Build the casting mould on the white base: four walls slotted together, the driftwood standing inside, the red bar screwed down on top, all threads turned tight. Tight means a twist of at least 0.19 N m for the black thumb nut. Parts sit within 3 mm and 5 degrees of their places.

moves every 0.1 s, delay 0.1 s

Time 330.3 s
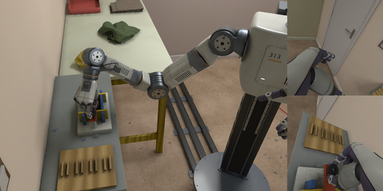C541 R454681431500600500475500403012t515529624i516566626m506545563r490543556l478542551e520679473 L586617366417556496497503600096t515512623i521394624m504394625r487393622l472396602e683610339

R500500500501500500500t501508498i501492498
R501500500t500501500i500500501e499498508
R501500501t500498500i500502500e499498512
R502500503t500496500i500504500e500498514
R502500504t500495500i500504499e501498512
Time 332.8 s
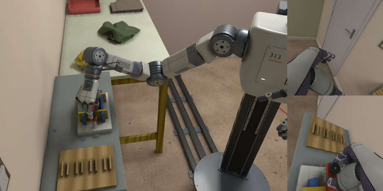C541 R455681432500600501475501403022t515523624i515575626m506544571r490540563l479540556e519674489 L586617365417556496497502600096t515512623i521394624m504394625r487393622l472396602e683610339

R495500517i499496499
R502500517i500494499
R508500516i501493499
R515500512i501492499
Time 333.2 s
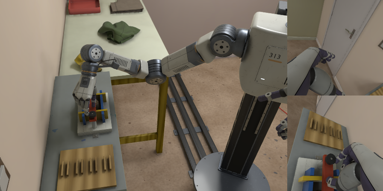C541 R452681438500600501474501403022t515523624i513576626m506544571r490540563l478540557e519673491 L586617366417556496497502600096t515512623i521394624m504394625r487393622l472396602e683610339

R519500506i502492499
R521501497
R518501490
R511501485i500501501
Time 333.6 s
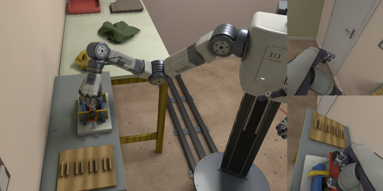C541 R457681441500600500474500403018t515523624i515567624m506544571r490540563l478540557e522676493 L586617366417556496497503600096t515512623i521394624m504394625r487393622l472396602e683610339

R504501483i500503501
R496500483i500505501
R490500485i499505501
R485500489i499505501
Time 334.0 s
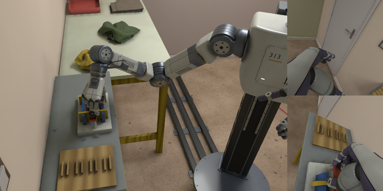C541 R460681435500600501475501403018t515523624i516568625m506544571r490540563l478540557e523677491 L586617366417556496497503600096t515512623i521394624m504394625r487393622l472396602e683610339

R482500495i498506501
R481501503i498503500
R484501509
R490500514i499498499
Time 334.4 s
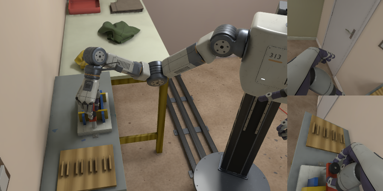C541 R454681433500600501475501403022t515523624i515575626m506544571r490540563l478540557e519674489 L586617365417556496497502600096t515512623i521394624m504394625r487393622l472396602e683610339

R496499517i500496499
R503500518i501494499
R508500516i501493499
R514500511i502492499
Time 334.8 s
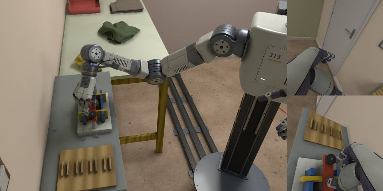C541 R452681438500600501474501403023t515523624i513577626m506544571r490540563l478540557e519673491 L586617366417556496497502600096t515512623i521394624m504394625r487393622l472396602e683610339

R519500506i502491499
R522500498
R518501491
R511501485i500501501
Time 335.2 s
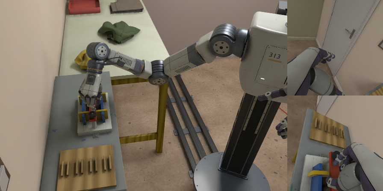C541 R457681441500600500474500403018t515523624i515567624m506544571r490540563l478540557e523676493 L586617366417556496497503600096t515512623i521394624m504394625r487393622l472396602e683610339

R504501483i500503501m500500502r500500502l500500501
R497501482i499505501
R491500484i499505501
R485500489i499506501l501500501
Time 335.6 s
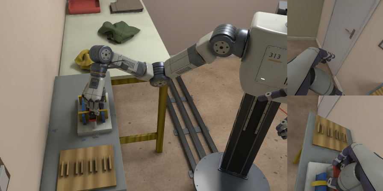C541 R460681435500600501475501403018t515523624i516567625m506544572r490540564l478540558e523677491 L586617366417556496497503600096t515512623i521394624m504394625r487393622l472396602e683610339

R482500495i499506501
R485501500i498504500
R493501501
Ri499499499
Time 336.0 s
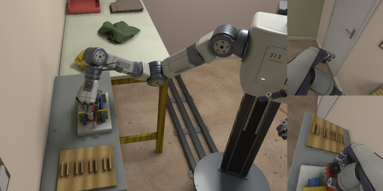C541 R455681432500600501475501403022t515523624i515575626m506544573r490540565l479539558e519674489 L586617366417556496497502600096t515512623i521394624m504394625r487393622l472396602e683610339

Ri500497499
Ri500496500
R498500502i501495500
R493499507i501495500
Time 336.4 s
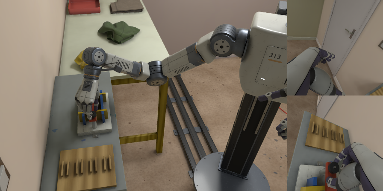C541 R455681432500600501475501403022t515523624i514575625m506544573r490540565l479539559e519674489 L586617366417556496497502600096t515512623i521394624m504394625r487393622l472396602e683610339

R491499512i501494499
R493499516i500493499
R499500518499500500500i500491499
R506500518i501491499
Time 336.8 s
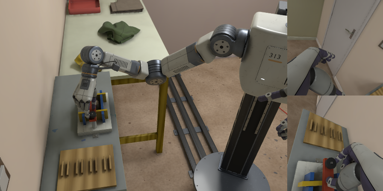C541 R452681435500600501475501403022t515523624i514576626m506544573r490540565l479539559e518673490 L586617365417556496497502600096t515512623i521394624m504394625r487393622l472396602e683610339

R513500514i502491499
R518500509i502492499
R519500501
R518501495i501500500
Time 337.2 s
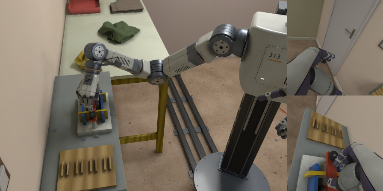C541 R455681441500600499474499403017t515523624i515566625m506544573r490540565l479539559e521675492 L586617366417556496497503600096t515512623i521394624m504394625r487393622l472396602e683610339

R512500489i500504501m500500501
R507501484i499505501r500500501l500500501
R501500482m500500501
R494500483t500499500i499504500
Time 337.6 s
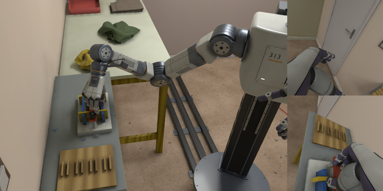C541 R460681438500600500475500403018t515523624i516568625m506544573r490540565l479539559e524677492 L586617366417556496497502600096t515512623i521394624m504394625r487393622l472396602e683610339

R488500487i499505500
R483500492
R481500499i498504500
R482501507
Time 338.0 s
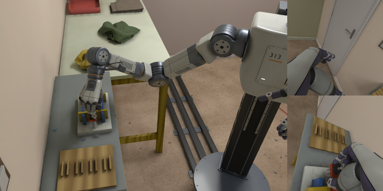C541 R457681432500600500475500403021t515522624i516572625m506544574r490540566l479539559e520675489 L587617366417556496497502600096t515512623i521394624m504394625r487393622l472396602e683610339

R487501512
R492500516i500497500
R499500517i500496500
R506500517i501494500
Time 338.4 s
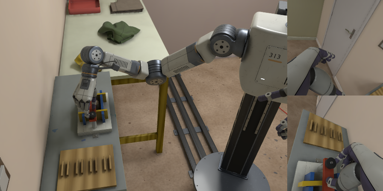C541 R452681436500600500475500403023t515522624i514577626m506544574r490540566l479539559e518673490 L586617366417556496497502600096t515512623i521394624m504394625r487393622l472396602e683610339

R512500514i501493500
R517500509i501493499
R520500501i502493499
R520500494i501497500
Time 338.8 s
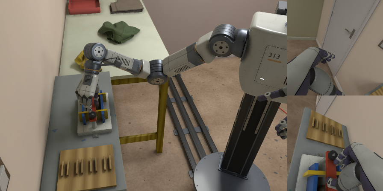C541 R454681441500600500474499403020t515522624i514571625m507544574r490540566l479539559e521675493 L586617366418556496497503600096t515512623i521394624m504394625r487393622l472396602e683610339

R515500488
R508501484i500501500
R500501482i500502500
R494500483i500505500
